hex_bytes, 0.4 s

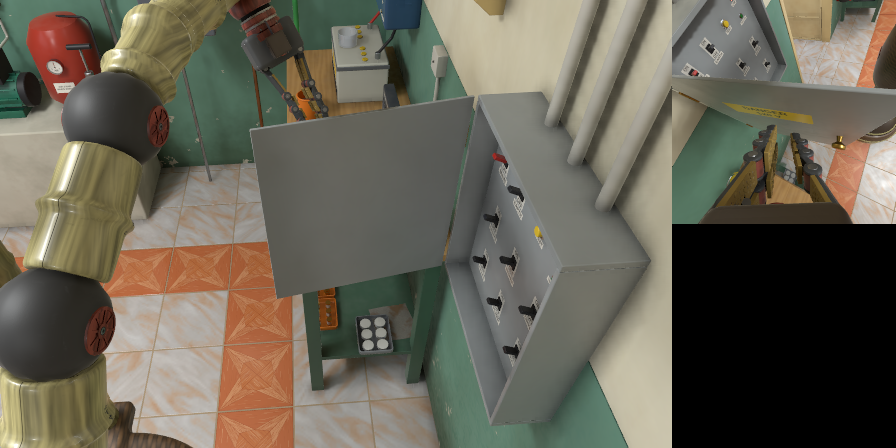R -49 550 811, 45 82 -35, -83 26 -49, 18. Camera 2007, -1 71 70, 100 2 0

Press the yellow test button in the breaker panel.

B2D51B6839E9841768FFD
